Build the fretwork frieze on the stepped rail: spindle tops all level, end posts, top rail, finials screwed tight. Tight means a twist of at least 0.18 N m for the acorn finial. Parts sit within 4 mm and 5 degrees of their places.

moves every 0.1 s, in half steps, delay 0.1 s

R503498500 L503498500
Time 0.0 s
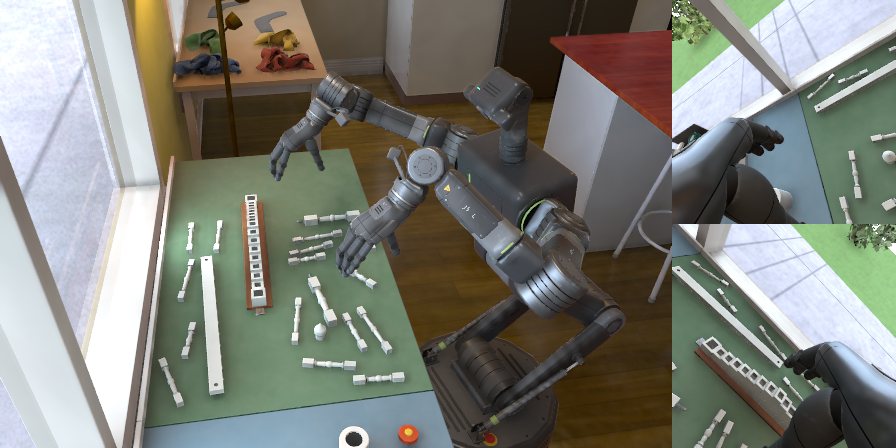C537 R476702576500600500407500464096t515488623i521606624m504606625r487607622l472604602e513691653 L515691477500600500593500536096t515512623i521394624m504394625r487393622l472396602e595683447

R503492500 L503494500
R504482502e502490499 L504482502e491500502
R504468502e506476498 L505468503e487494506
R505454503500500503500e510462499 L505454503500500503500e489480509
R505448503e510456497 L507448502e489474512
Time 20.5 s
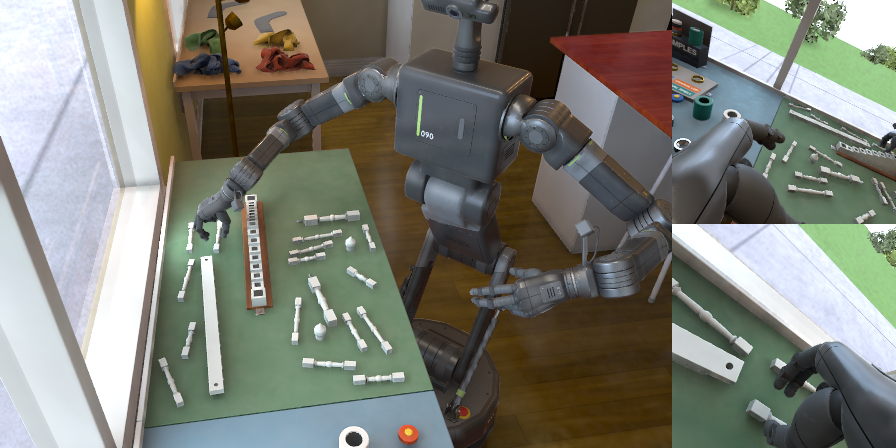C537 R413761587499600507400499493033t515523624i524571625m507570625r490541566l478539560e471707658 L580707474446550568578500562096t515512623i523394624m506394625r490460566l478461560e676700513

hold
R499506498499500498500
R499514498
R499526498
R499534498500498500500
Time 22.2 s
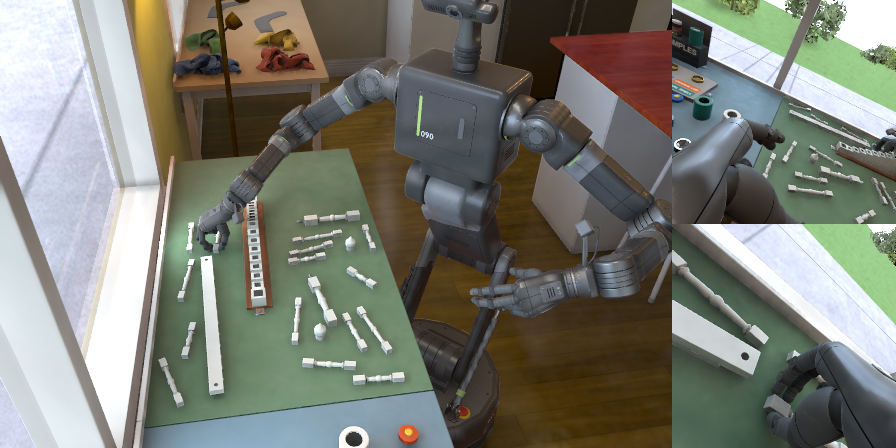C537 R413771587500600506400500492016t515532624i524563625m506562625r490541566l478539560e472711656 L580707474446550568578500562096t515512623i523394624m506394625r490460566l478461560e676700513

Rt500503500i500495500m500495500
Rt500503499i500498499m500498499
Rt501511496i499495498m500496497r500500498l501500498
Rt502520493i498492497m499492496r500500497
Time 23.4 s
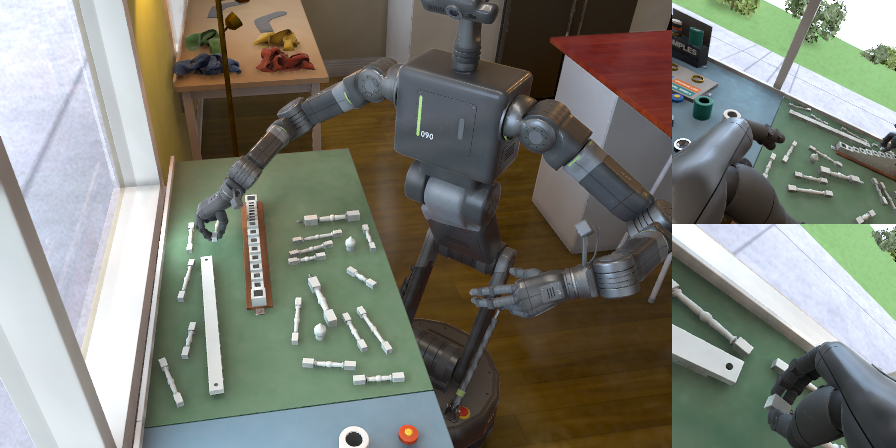C537 R413759588500600502400500493010t516535624i523560625m505559625r490540559l479539553e471706660 L580707474446550568578500562096t515512623i523394624m506394625r490460566l478461560e676700513

R521398543465498496500
R521402540464498494500t501519493r499501498
R519406541462498495500
R517404545462500495500r500501499l500501499
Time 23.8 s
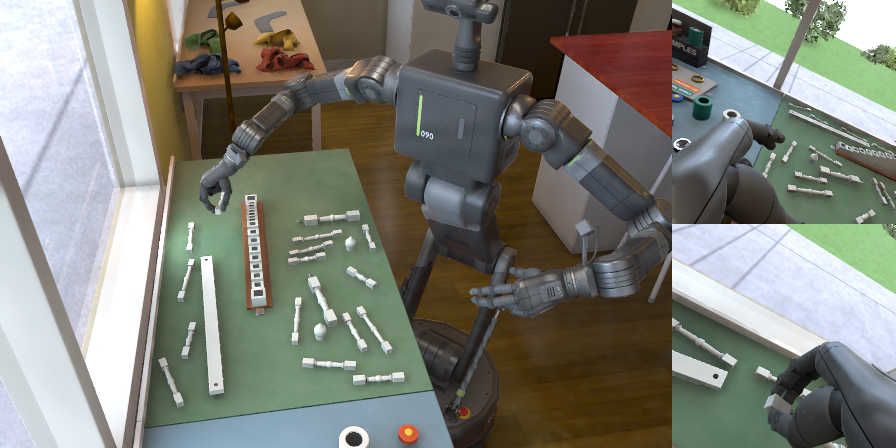C537 R417741595503598480400502491010t515535624i523560625m505559625r490542557l479540552e474693676 L580707475446550568578500562096t515512623i523394624m506394625r490460566l478461560e675700513

R519406550461500497500
R519412550461498497500
R517426548459498495500
R519438547459498495500
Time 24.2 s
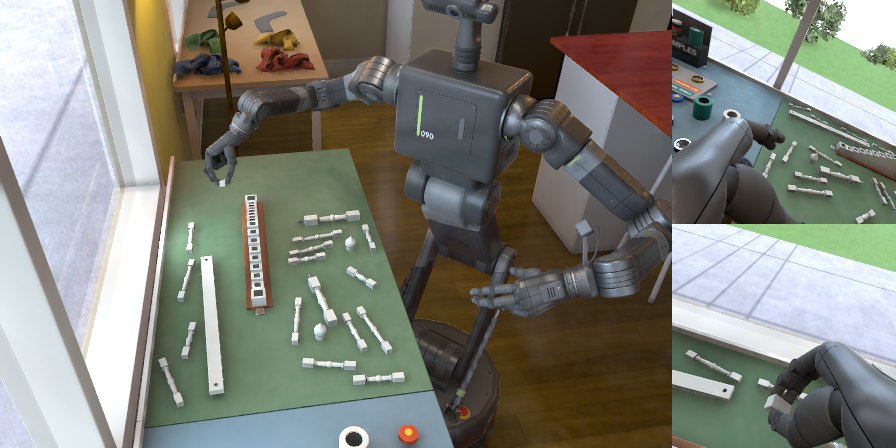C537 R421723603506590456401502490010t515535624i523560625m505559625r490542556l478541551e490699685 L580707475446550568578500562096t515512623i523394624m506394625r490460566l478461560e676700513

R519452547456498495500
R519466544456498495500
R518480543456498495500
R518492540456498495500
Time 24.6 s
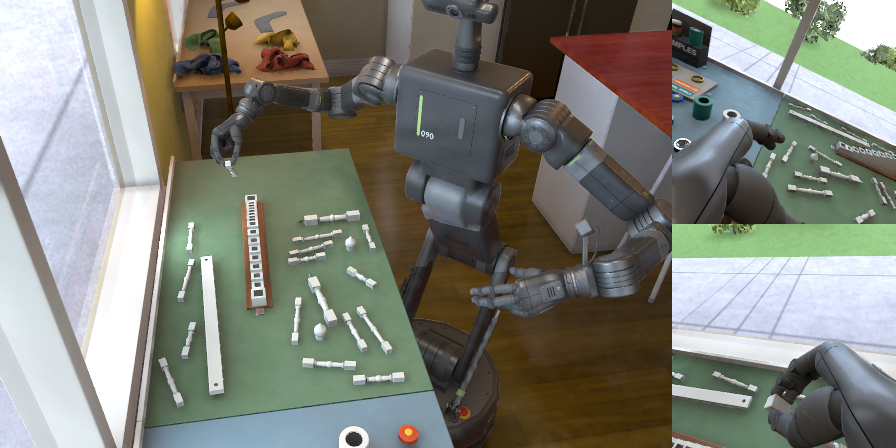C537 R425714611509574433401502488010t515535624i523560625m505559625r490542556l478541551e504707687 L580707475446550568578500562096t515512623i523394624m506394625r490460566l479461560e675700513

R518504540456498495500
R518514537456498495500
R518520537456498495500
R518522537456498495500
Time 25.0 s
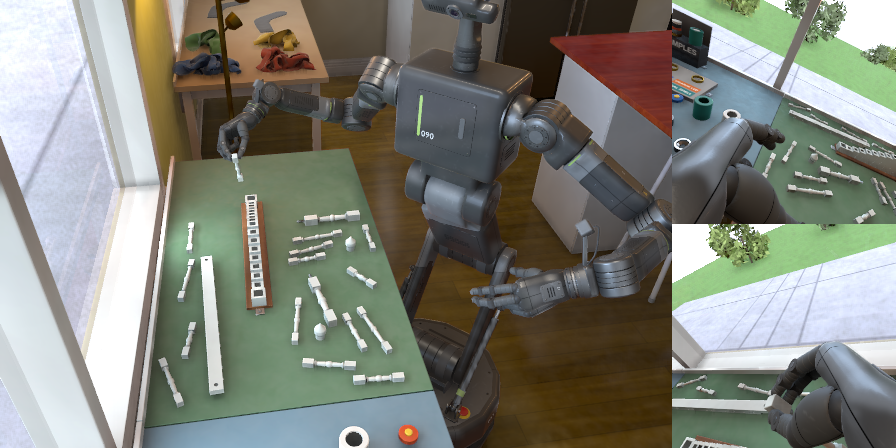C537 R429714618512552416401502487010t515535624i523560625m505559625r490542556l478541551e516716684 L580707475446550568578500562096t515512623i523394624m506394625r490460566l478461560e675700513

R518524537459498495500
R518524537459498495500
R516528528459498495500
R516540510459498495500
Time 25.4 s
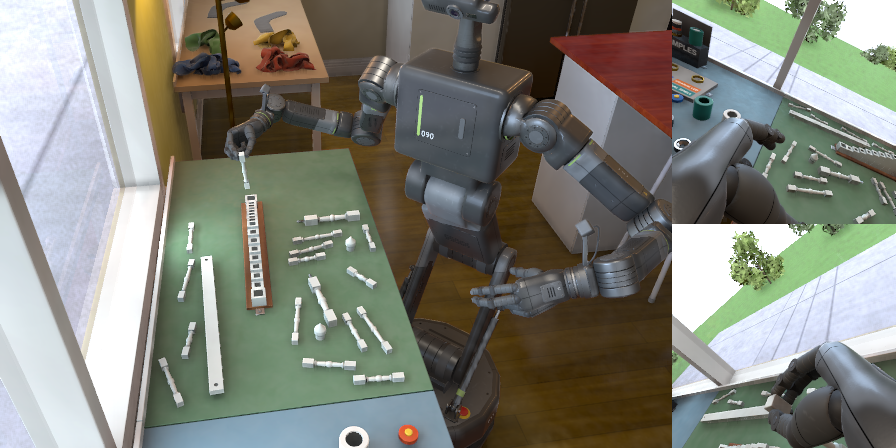C537 R432718625514527405401501485010t515535624i523560625m505559625r490542556l478541551e524724676 L580707475446550568578500562096t515512623i523394624m506394625r490460566l478461560e675700513

R514546491468498496500
R509544479477498498500
R504528481489500499500
R501514486496500498500
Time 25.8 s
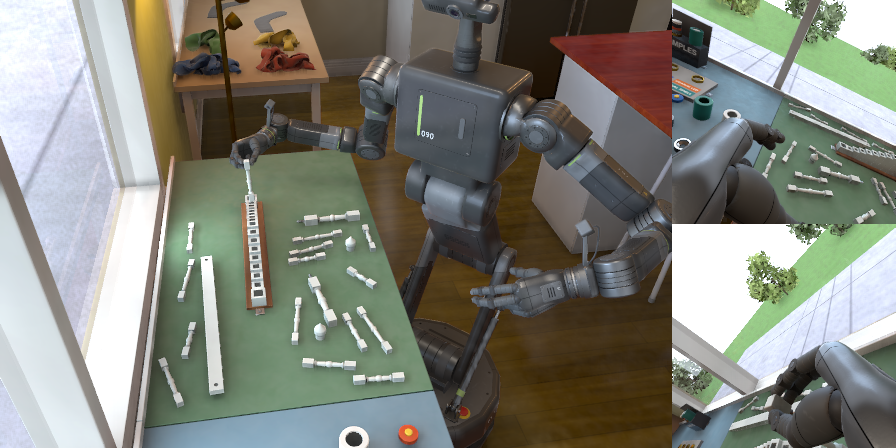C537 R435725624516508402401500484010t515535624i523560625m505559625r490542556l478541551e528731667 L580707475446550568578500562096t515512623i523394624m506394625r490460566l478461560e675700513

hold
hold
hold
R497500500
hold
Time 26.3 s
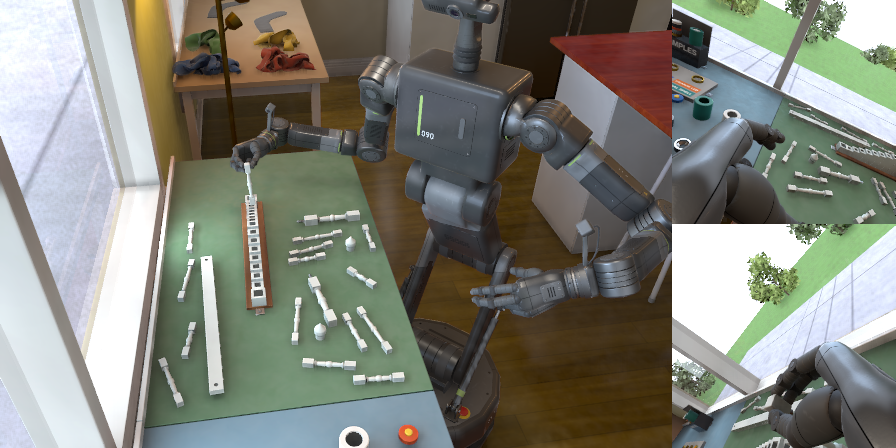C537 R435726623516507401401500484010t515535624i523560625m505559625r490542556l478541551e528732665 L580707475446550568578500562096t515512623i523394624m506394625r490460566l478461560e675700513

R500506497500504503500
R502512493497506505500
R502518493497506505500
R500518494498504504500
R500516497
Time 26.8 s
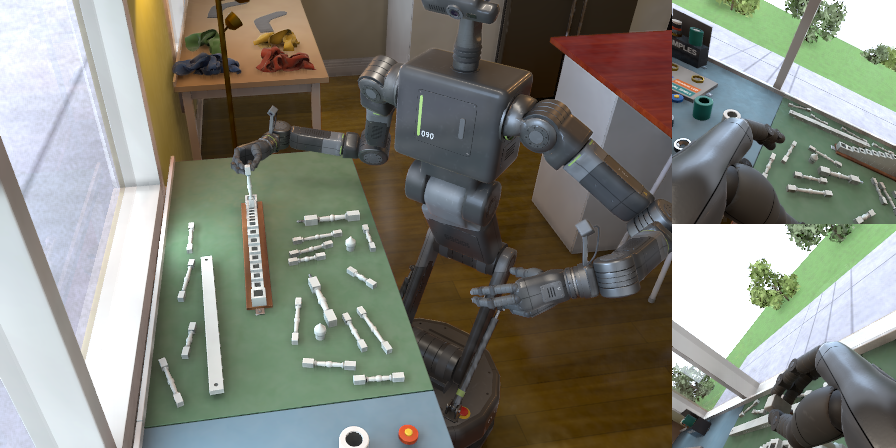C537 R435728622513506401401498487010t515535624i523560625m505559625r490542556l478541551e530733663 L580707475446550568578500562096t515512623i523394624m506394625r490460566l478461560e675700513

R499512498500502500500
R499508498
hold
hold
